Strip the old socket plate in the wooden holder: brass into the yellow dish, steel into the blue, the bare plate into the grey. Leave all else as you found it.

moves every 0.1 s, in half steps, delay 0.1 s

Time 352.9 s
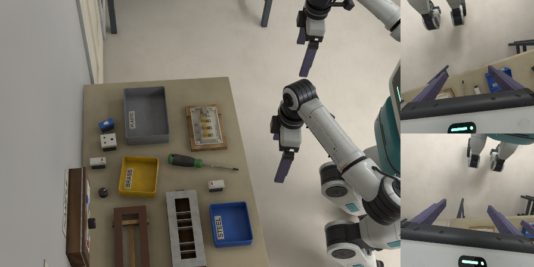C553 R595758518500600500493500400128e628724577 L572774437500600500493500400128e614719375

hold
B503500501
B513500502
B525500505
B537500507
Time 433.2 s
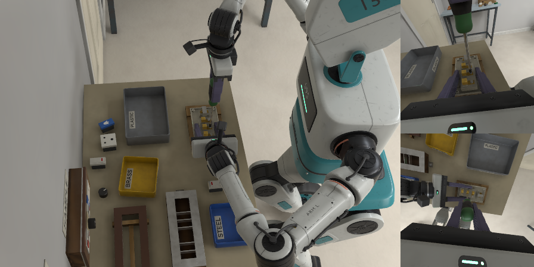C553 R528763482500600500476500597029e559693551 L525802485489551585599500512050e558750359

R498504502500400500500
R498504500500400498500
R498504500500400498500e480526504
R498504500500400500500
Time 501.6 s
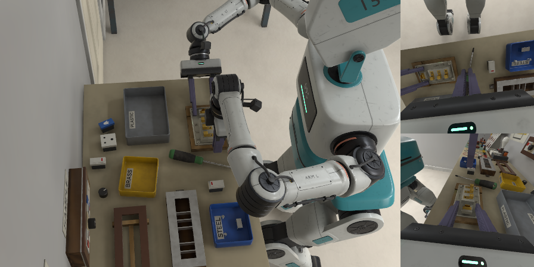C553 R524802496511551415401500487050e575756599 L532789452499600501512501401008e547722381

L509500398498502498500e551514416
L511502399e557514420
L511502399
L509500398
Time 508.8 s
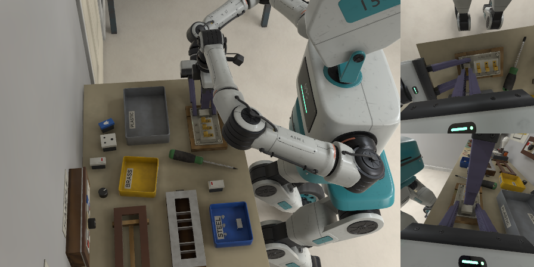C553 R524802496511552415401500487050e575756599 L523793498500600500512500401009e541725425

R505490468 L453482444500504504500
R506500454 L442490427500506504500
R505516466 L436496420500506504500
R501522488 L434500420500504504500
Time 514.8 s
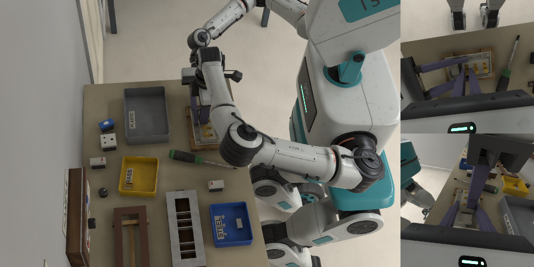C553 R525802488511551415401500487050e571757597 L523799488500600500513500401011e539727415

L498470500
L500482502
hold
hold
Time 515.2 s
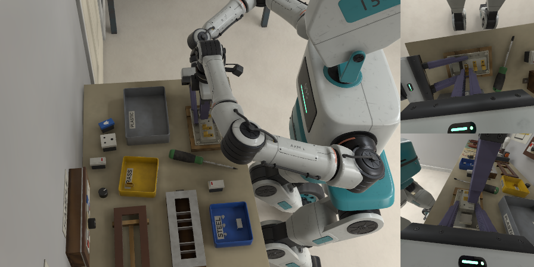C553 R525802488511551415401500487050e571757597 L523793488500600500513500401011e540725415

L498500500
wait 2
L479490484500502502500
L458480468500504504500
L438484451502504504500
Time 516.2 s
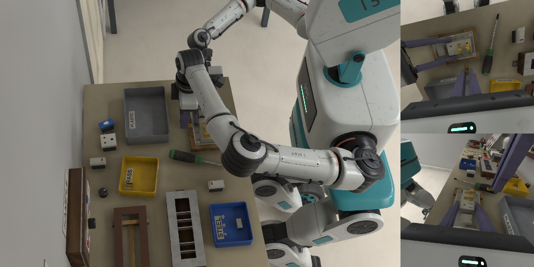C553 R525802488511551415401500487050e571757597 L505789474496600501508501400011e540725406

L413502433501508506500
L413502433501506506500
L413502433499506508500
L415504433499506508500
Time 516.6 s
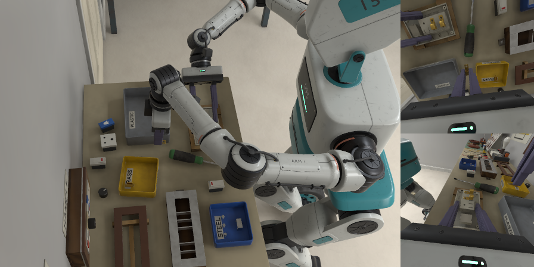C553 R525802488511551415401500487050e571757597 L486789458492600502502503400011e540728400

L421514437499506508500
L441540457499504506500
L468562477500502504500
L487566493
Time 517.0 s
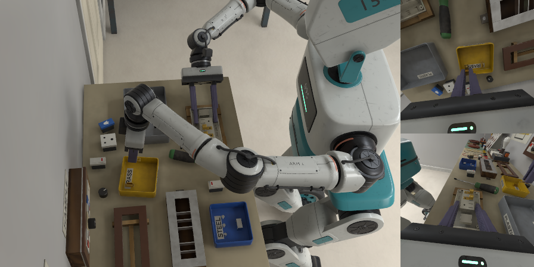C553 R525802488511551415401500487050e571757597 L470793445488599503498503400011e539732400

L496554498
L500530502
hold
L498500500
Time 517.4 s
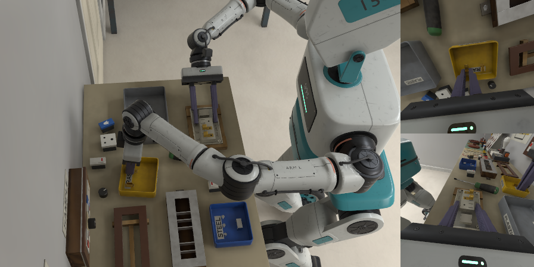C553 R525802488511551415401500487050e571757597 L469804444486599503497502400011e539738399

hold
L500502500500500500515
L500502502500500500507
hold
hold
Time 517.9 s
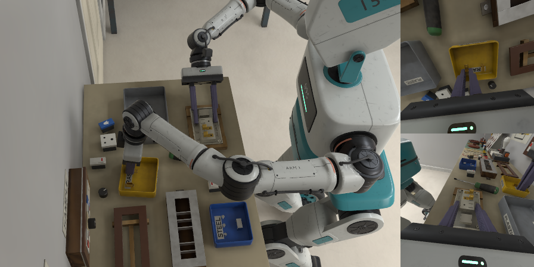C553 R525802488511551415401500487050e571757597 L469804444486599503497502400011e539738398

hold
hold
L500498500
L500478500
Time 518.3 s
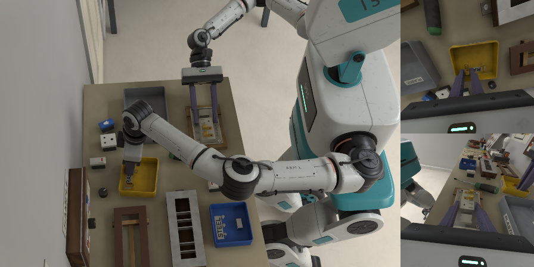C553 R525802488511551415401500487050e571757597 L469804444486599503497502400018e539738399

L504456500
L519442512e504462498
L536442523500498496500
L557464539499494494500
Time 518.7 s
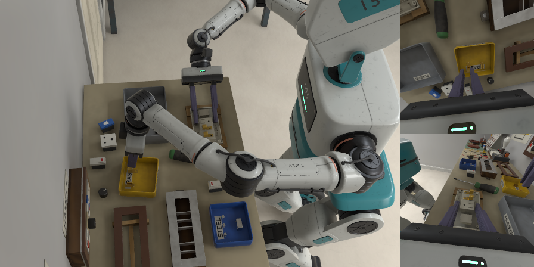C553 R525802488511551415401500487050e571757597 L472794446486599503497502400018e539733398

L574490550499494494500
L582498555499494494500
L582500555501494492500
L582500557501494492500
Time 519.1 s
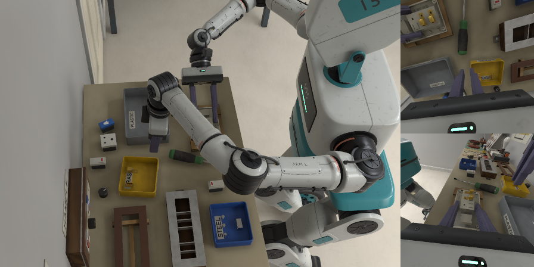C553 R525802488511551415401500487050e571757597 L488791457490600501502501400018e541728397

L582500555499492492500
L582500555499492492500
L582500555501494492500
L582500557501494492500e499486530
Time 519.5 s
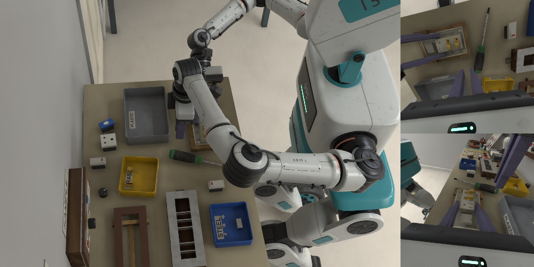C553 R525802488511551415401500487050e571757597 L507791469495600500508501400018e541726400

L578502555499494492500
L561518543499496494500
L540536527500498496500
L519542514
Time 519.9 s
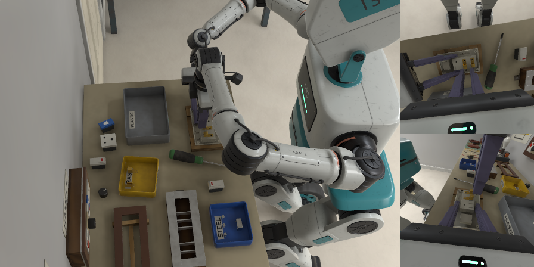C553 R525802488511551415401500487050e571757597 L522793480499600499512499401018e540724407

L506536504
L500522500
hold
L498500500
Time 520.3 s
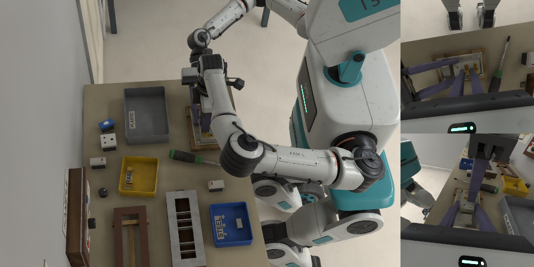C553 R525802488511551415401500487050e571757597 L524799481500600500512500401018e539727408

L498500500500500500482
hold
hold
hold
L498498500
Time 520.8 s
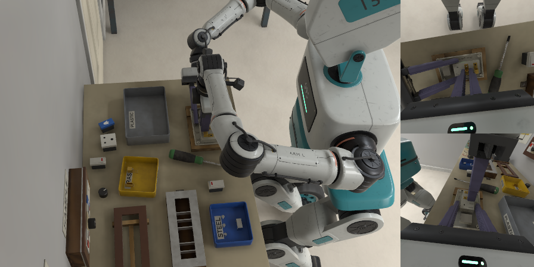C553 R525802488511551415401500487050e571757597 L524799481500600500512500401011e539727408

L498490500
L498480500
L500472500
L500472500
L500482500
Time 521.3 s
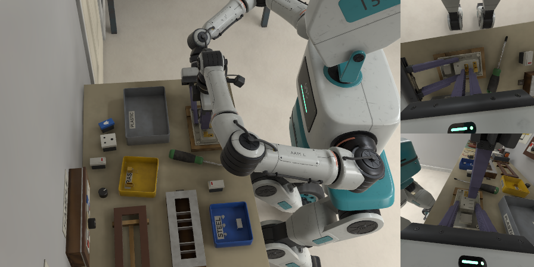C553 R525802488511551415401500487050e571757597 L523795481500600500512500401011e540726408

L498494500
hold
hold
L485490489
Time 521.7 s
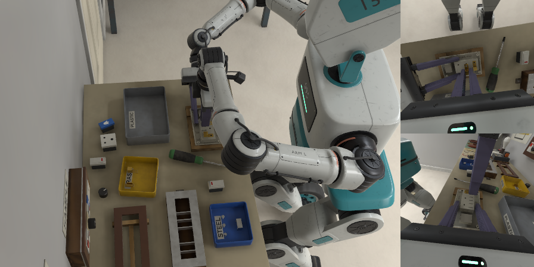C553 R525802488511551415401500487050e571757597 L523793481500600500512500401011e540724408

L468480473500502500500
L447484457500506498500
L432494444500506498500
L425500440500506500500
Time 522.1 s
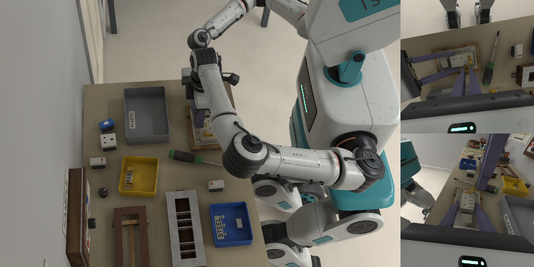C553 R525802488511551415401500487050e571757597 L517789475500600500510500400011e541724404

L423500437500508502500
L423500437500508502500
L425502438500508500500
L423502437498506500500
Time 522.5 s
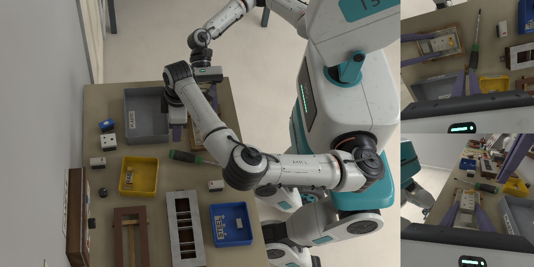C553 R525802488511551415401500487050e571757597 L500789461500600501504501400011e541727398

L425504440498506502500
L430514446500508502500
L440528453500506502500
L460546471
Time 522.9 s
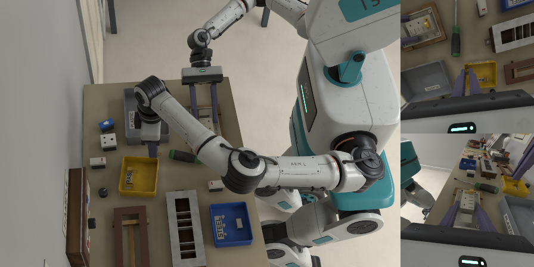C553 R525802488511551415401500487050e571757597 L484790448501600501499501400011e540730398

L483562489
L494560496
L498548500
L500526502500502500500
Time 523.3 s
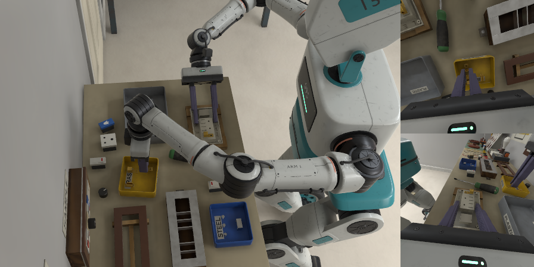C553 R525802488511551415401500487050e571757597 L479802443500600500498500400011e539736398

hold
hold
L498500500
L498500500500500500514
L498502500500500500507
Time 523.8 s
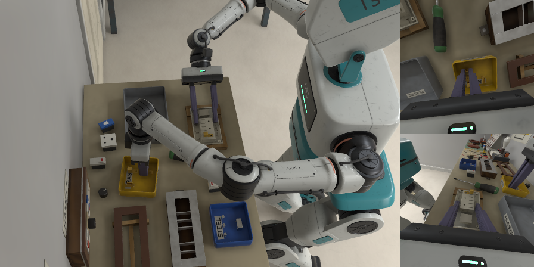C553 R525802488511551415401500487050e571757597 L479805444500600500497500400011e539738398

hold
L500502500
hold
hold
L498496500
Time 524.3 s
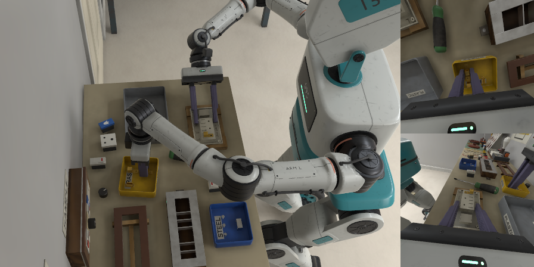C553 R525802488511551415401500487050e571757597 L479805444500600500497500400018e539738398

L498478500
L502456504
L515440511500498500500e506464499
L532436523500496500500e508458495
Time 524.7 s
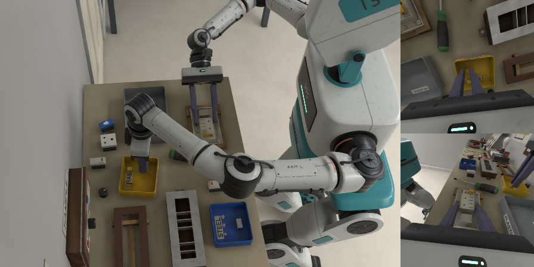C553 R525802488511551415401500487050e571757597 L480798444500600500497500400018e539735398

L555458537500494498500e509468487
L574486550500492498500
L582500555500492498500
L582500555500492498500
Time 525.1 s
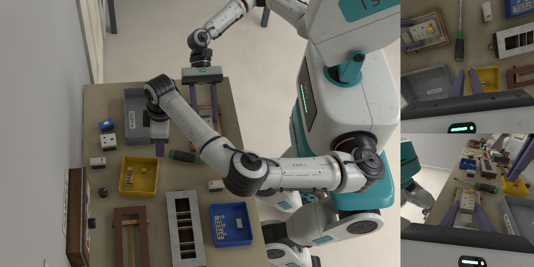C553 R525802488511551415401500487050e571757597 L493791453500600500502500400018e541728396

L582500555500492498500
L582500557500492498500
L582500557500492498500
L580502553502492498500
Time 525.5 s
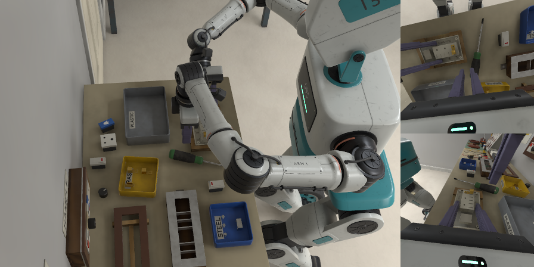C553 R525802488511551415401500487050e571757597 L512790466500600500508500400018e541726396

L563518541502494498500
L542534530500496498500e497504518
L521540516
L506536504
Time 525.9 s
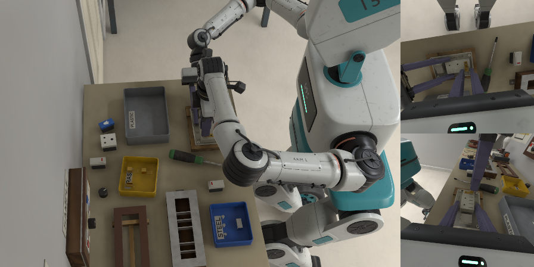C553 R525802488511551415401500487050e571757597 L524795474500600500513500401018e541725400

L500522500
L500508500
hold
L498500500500500500482
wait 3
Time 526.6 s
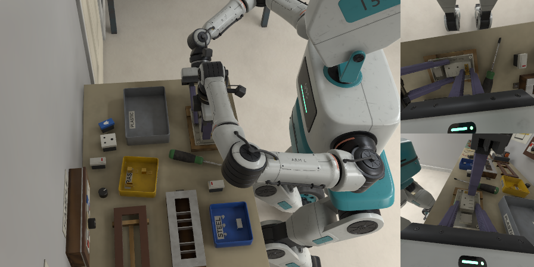C553 R525802488511551415401500487050e571757597 L524799474500600500513500401018e540727401

hold
hold
hold
L498492500
L498482500
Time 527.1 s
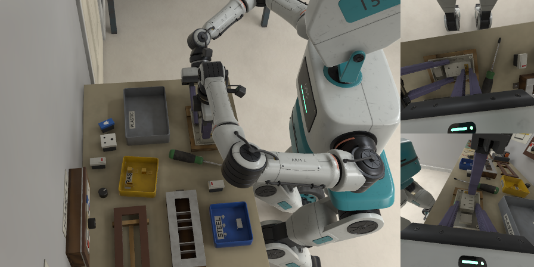C553 R525802488511551415401500487050e571757597 L524799474500600500513500401011e540727401

L498470500
L500470500
L500482502
hold
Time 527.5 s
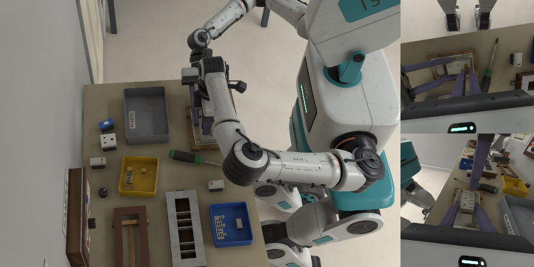C553 R525802488511551415401500487050e571757597 L524793474500600500513500401011e541725401

L498502500
hold
L496498498
L483488485500502500500
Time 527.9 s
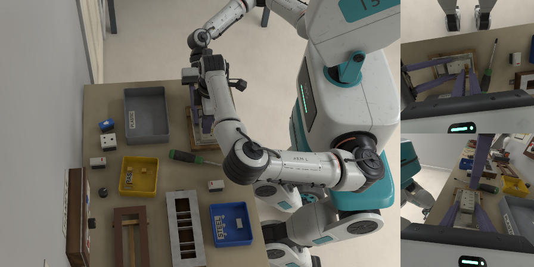C553 R525802488511551415401500487050e571757597 L524793474500600500513500401011e541724401

L466480471500504500500
L448486453500506500500
L433494438500506500500
L425500432500506500500
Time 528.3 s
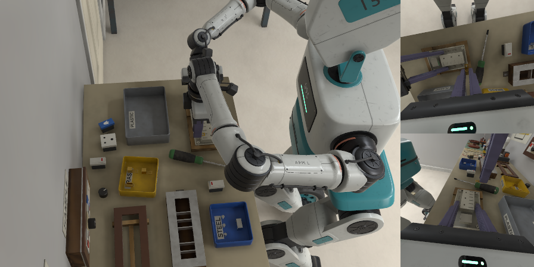C553 R525802488511551415401500487050e571757597 L515789466500600500509500400011e542724397

L423500431500506500500
L423500431498508502500
L423502431498508502500
L423502431500506502500
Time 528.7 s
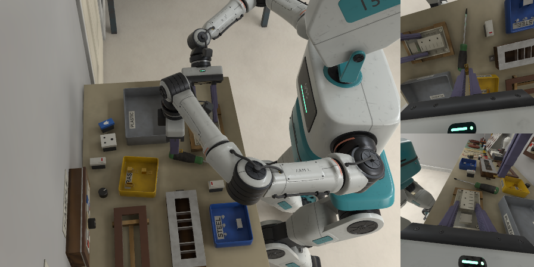C553 R525802488511551415401500487050e571757597 L499789451500600500504500400011e542727390

L423502431500506502500
L427510436498508502500
L434524444498506500500
L457546464500504500500
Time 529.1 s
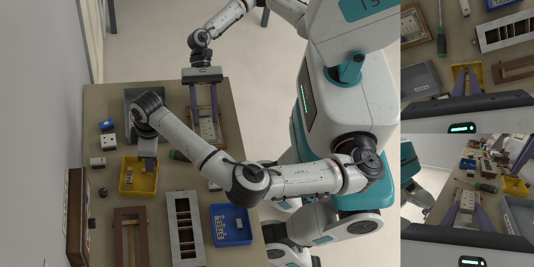C553 R525802488511551415401500487050e571757597 L483791436501600500498500400011e542730390

L481564486500502502500
L492564497
L498550502e498514498
L500528500
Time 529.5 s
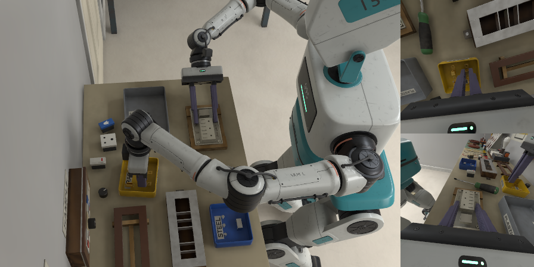C553 R525802488511551415401500487050e571757597 L479803432500600500497500400011e541736390

hold
hold
R502494502 L500502502500500500514
R502474502508500501500 L500498502500500500507
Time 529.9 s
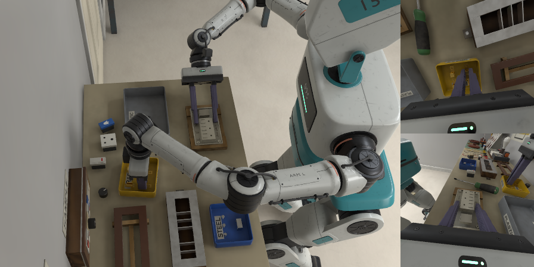C553 R525802488511552415401500487050e571757597 L479805432500600500497500400011e541737390

R500470498518500502500 L500482502
R500484496530500504500 L500462500500500500539
R501496494534498505500 L504440496
R501502494534500505500 L513426491
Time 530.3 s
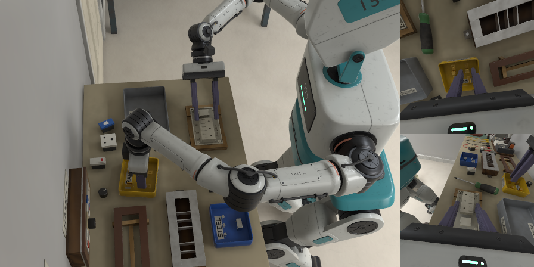C553 R525798487510565425401500487050e568752596 L479799432500600500497500400025e541735390

R502502496536500505500e464454471 L532432477
R502500496536500505500 L549444464
R500500496536500503500 L556452459
R500502498536500503500 L555458460
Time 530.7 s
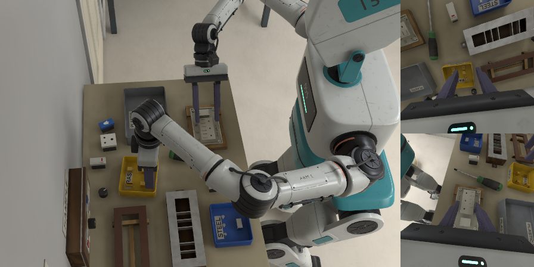C553 R526798486507583445401500487050e560742589 L487785426499600500497500400056e545727382

R500500498534500505500 L545468468
R500498498534500505500 L532478477
R498498498536500505500 L517490489
R500498498536500505500e467450433
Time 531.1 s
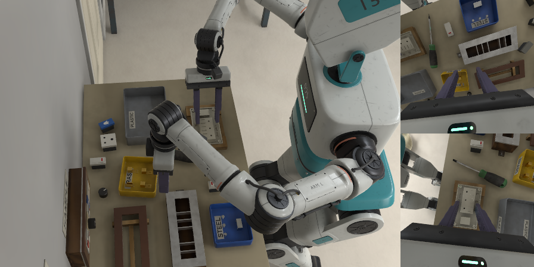C553 R526798486504595469401500487050e551733578 L496778420499600500497500400056e552724372

R500498498534500505500
R500496498532500505500
R500496498526500504500
R500498500518500502500 L500500500
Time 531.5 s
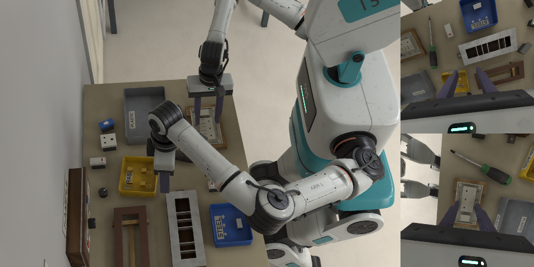C553 R526797485501600494401500487050e545724563 L496778420500600500497500400056e552724371

R500498500510500501500
hold
hold
hold
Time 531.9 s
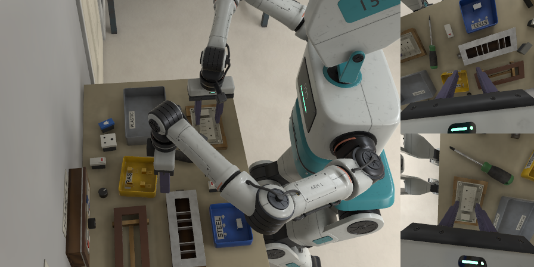C553 R526797485500600500401500487050e543721558 L496778420500600500497500400056e552724372

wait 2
R502502500
L502498498
R500502500
L500500500
hold
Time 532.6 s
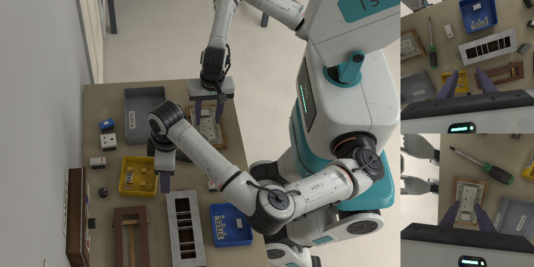C553 R526797485500600500401500487050e543722558 L496778420500600500497500400056e552724371

R500502500
R500514500
R502528502
R502534502
R500530500
